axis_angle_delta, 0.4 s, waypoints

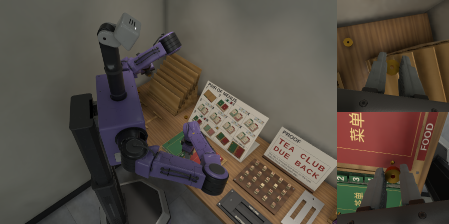R 355 -70 92, 0 0 -100, -70 -71 0, 24. L 265 575 185, 21 51 -84, 97 3 25, 22. Base. Camera 67 -757 1177, 17 68 -72, 97 -24 0

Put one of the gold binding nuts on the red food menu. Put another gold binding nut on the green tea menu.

right position: 0.0 0.0 0.0; gripper: 1.6
left position: 6.6 -8.9 2.2; rotation: -0.36 0.12 0.93 29.7; gripper: 1.6
base: 0.0 0.0 0.0
